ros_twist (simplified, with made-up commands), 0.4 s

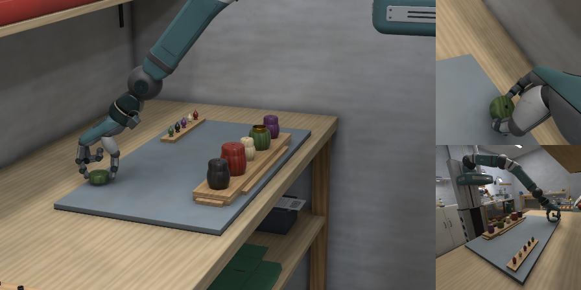R 734 188 37, 0 0 -100, 97 25 0, 26, tips 15 18 124, 16 75 125, 7 43 67. Base. Camera -90 1494 623, 36 -88 -33, -93 -37 -2

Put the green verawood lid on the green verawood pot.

twist: {linear: {x: -0.128, y: -0.130, z: 0.068}, angular: {x: 0.01, y: -0.01, z: -0.14}}
gripper: {position: 0.012}
thumb: {thumb_x: 0.000, thumb_y: 0.000, thumb_z: 0.000}
index: {index_x: 0.000, index_y: 0.000, index_z: 0.000}
middle: {middle_x: 0.000, middle_y: 0.000, middle_z: -0.005}
cmd_vel: {linear: {x: 0.000, y: 0.000}, angular: {z: 0.000}}
